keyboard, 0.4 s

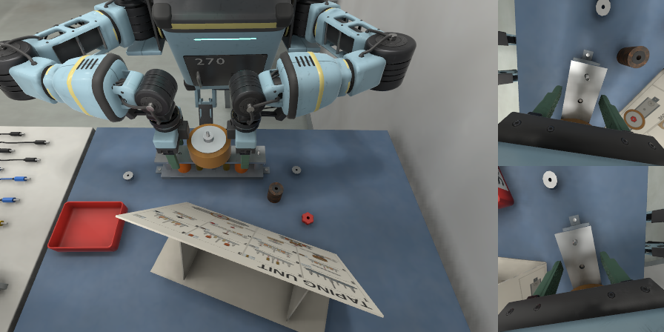R -175 561 397, -1 100 0, -2 0 100, 70. L 9 560 402, 0 100 0, 1 0 -100, 70. Base. Camera 652, 3 84 54, 100 -4 0

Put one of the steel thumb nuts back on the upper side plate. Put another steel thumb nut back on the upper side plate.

R> a36 r38 s8 i1 q10 x16 L> d30 r38 w11 q17 x16
